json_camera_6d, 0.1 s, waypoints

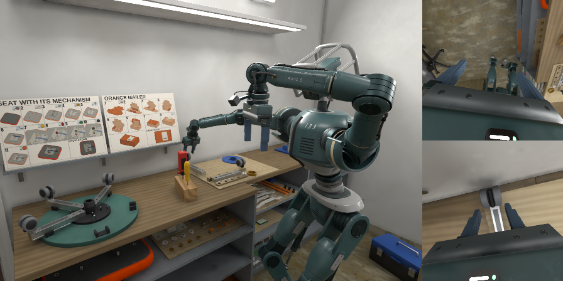R -149 79 1714, -22 83 51, 79 -15 59, 52. L 138 5 809, -1 97 25, -26 -24 93, 110. Base. Camera 1408, 1 -97 -25
{"right": {"position": [-0.149, 0.079, 1.714], "rotation": [-0.567, -0.532, 0.629, 0.795, -0.152, 0.588], "gripper": 0.052}, "left": {"position": [0.138, 0.005, 0.809], "rotation": [-0.965, 0.059, -0.257, -0.263, -0.244, 0.934], "gripper": 0.110}, "base": [0.000, 0.000, 0.000]}

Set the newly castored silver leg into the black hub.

{"right": {"position": [-0.109, 0.095, 1.661], "rotation": [-0.600, -0.359, 0.715, 0.794, -0.155, 0.588], "gripper": 0.052}, "left": {"position": [0.138, 0.005, 0.809], "rotation": [-0.965, 0.058, -0.257, -0.263, -0.244, 0.934], "gripper": 0.110}, "base": [0.000, 0.000, 0.000]}
